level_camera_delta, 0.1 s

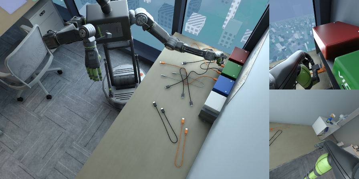R -274 1001 625, 0 100 0, 10 0 -100, 96, tips 15 -12 123, 21 106 124, 4 106 125, -13 107 122, -28 104 102. L 558 1468 934, 39 90 -22, -49 0 -87, 7, tips 19 -31 107, 19 -61 108, 7 -45 63, -10 -43 56, -22 -42 51. Base. Camera 1526, -7 89 44, 100 8 0

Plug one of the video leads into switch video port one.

R500500500500500500500 L502500498500500500493t501482490i503519488m500500500r500500500l500500500 B500500500
